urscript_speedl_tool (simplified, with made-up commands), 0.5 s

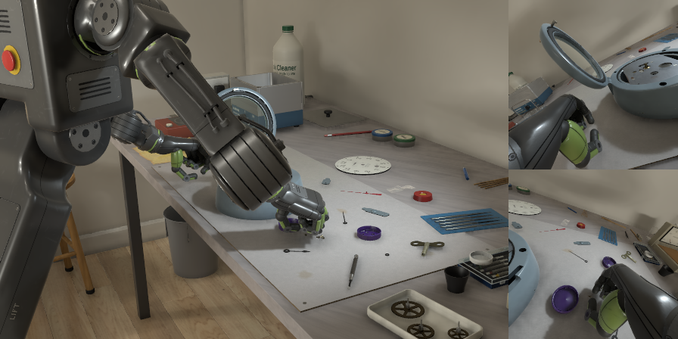R 77 545 1168, 1 96 29, 100 -4 9, 2, tips 18 35 106, 18 60 108, 6 43 74, -10 40 66, -21 39 59. L -154 528 1471, 37 93 -1, -79 31 -53, 3, tips 17 -34 107, 18 -60 107, 6 -43 74, -10 -40 66, -21 -39 59. Base. Camera 554, -1 33 94, 100 4 0

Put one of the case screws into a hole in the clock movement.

right: speedl(in_tool([-0.005, 0.005, 0.012, 0.04, 0.02, -0.09]), a=5)
right: rq_move(248)
right: set_thumb([0.000, 0.000, 0.000])
right: set_index([0.000, 0.000, 0.000])
right: set_middle([0.000, 0.000, 0.000])
right: set_ring([0.000, 0.000, 0.000])
right: set_little([0.000, 0.000, 0.000])
left: speedl(in_tool([0.000, 0.000, 0.000, 0.00, 0.00, 0.00]), a=5)
left: rq_move(247)
left: set_thumb([0.000, 0.000, 0.000])
left: set_index([0.000, 0.000, 0.000])
left: set_middle([0.000, 0.000, 0.000])
left: set_ring([0.000, 0.000, 0.000])
left: set_little([0.000, 0.000, 0.000])
set_base([0.000, 0.000, 0.000])
